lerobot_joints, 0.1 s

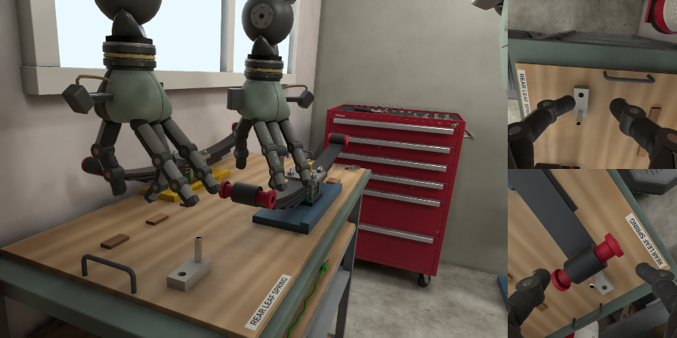R joints 113 -6 -117 95 -61 18 44, 466 75 184, 4 -3 -100, -83 55 -5, 85, tips 0 -52 145, 23 102 129, 0 51 147, -23 102 129. L joints 114 39 -126 99 -67 15 -33, 551 268 190, 0 1 -100, 100 1 0, 34, tips 0 27 145, 23 -101 131, 0 -25 147, -23 -103 129. Torso joints 803. Base. Camera 226 620 343, 40 -88 -26, -91 -42 5
{"right_j1.pos": 112.8, "right_j2.pos": -6.2, "right_j3.pos": -117.4, "right_j4.pos": 94.6, "right_j5.pos": -60.9, "right_j6.pos": 18.2, "right_j7.pos": 43.8, "right_grip.pos": 68, "right_thumb_x.pos": 0.0, "right_thumb_y.pos": -51.7, "right_thumb_z.pos": 145.2, "right_index_x.pos": 23.0, "right_index_y.pos": 102.4, "right_index_z.pos": 128.9, "right_middle_x.pos": 0.0, "right_middle_y.pos": 51.1, "right_middle_z.pos": 146.9, "right_ring_x.pos": -23.0, "right_ring_y.pos": 102.1, "right_ring_z.pos": 129.3, "left_j1.pos": 114.2, "left_j2.pos": 39.2, "left_j3.pos": -126.4, "left_j4.pos": 98.5, "left_j5.pos": -67.3, "left_j6.pos": 15.1, "left_j7.pos": -33.1, "left_grip.pos": 27, "left_thumb_x.pos": 0.0, "left_thumb_y.pos": 26.7, "left_thumb_z.pos": 145.1, "left_index_x.pos": 23.0, "left_index_y.pos": -100.9, "left_index_z.pos": 130.7, "left_middle_x.pos": 0.0, "left_middle_y.pos": -24.7, "left_middle_z.pos": 146.6, "left_ring_x.pos": -23.0, "left_ring_y.pos": -102.8, "left_ring_z.pos": 128.9, "t1.pos": 803.3, "forward.pos": 0.0, "left.pos": 0.0, "turn_left.pos": 0.0}

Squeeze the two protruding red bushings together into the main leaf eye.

{"right_j1.pos": 114.6, "right_j2.pos": -5.5, "right_j3.pos": -119.4, "right_j4.pos": 93.7, "right_j5.pos": -57.3, "right_j6.pos": 21.3, "right_j7.pos": 25.4, "right_grip.pos": 85, "right_thumb_x.pos": 0.0, "right_thumb_y.pos": -64.8, "right_thumb_z.pos": 145.2, "right_index_x.pos": 23.0, "right_index_y.pos": 102.5, "right_index_z.pos": 128.8, "right_middle_x.pos": 0.0, "right_middle_y.pos": 63.1, "right_middle_z.pos": 146.9, "right_ring_x.pos": -23.0, "right_ring_y.pos": 101.8, "right_ring_z.pos": 129.5, "left_j1.pos": 114.2, "left_j2.pos": 39.2, "left_j3.pos": -126.4, "left_j4.pos": 98.5, "left_j5.pos": -67.3, "left_j6.pos": 15.1, "left_j7.pos": -33.2, "left_grip.pos": 27, "left_thumb_x.pos": 0.0, "left_thumb_y.pos": 27.7, "left_thumb_z.pos": 145.1, "left_index_x.pos": 23.0, "left_index_y.pos": -103.5, "left_index_z.pos": 128.2, "left_middle_x.pos": 0.0, "left_middle_y.pos": -24.5, "left_middle_z.pos": 146.6, "left_ring_x.pos": -23.0, "left_ring_y.pos": -102.6, "left_ring_z.pos": 129.1, "t1.pos": 803.4, "forward.pos": 0.0, "left.pos": 0.0, "turn_left.pos": 0.0}
